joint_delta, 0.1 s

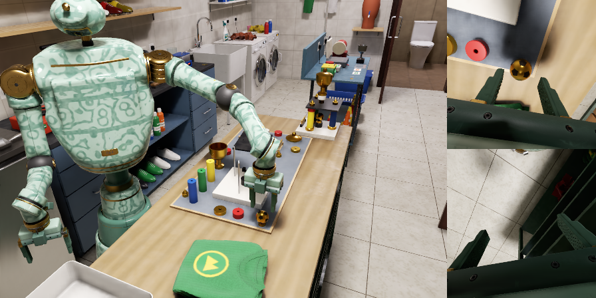R joints 6 2 -3 99 47 -126 48, 374 -235 806, 0 0 -100, 0 100 0, 110. L joints 73 43 -78 48 109 -94 -9, 558 443 947, -1 0 -100, 67 74 0, 55. Torso joints 418. Base. Camera 1295 78 1581, -84 27 -46, 32 95 -3

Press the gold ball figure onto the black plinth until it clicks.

L499500500502498502501500
